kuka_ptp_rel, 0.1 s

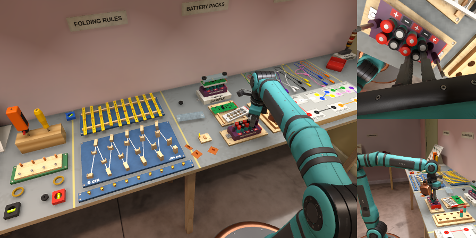R joints 44 -13 112 0 81 116, 393 -320 80, 0 -2 -100, 35 -94 2, 16. Camera 63 454 809, 54 -51 -67, -69 -72 -2

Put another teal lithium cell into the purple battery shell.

GRIP(30.9)
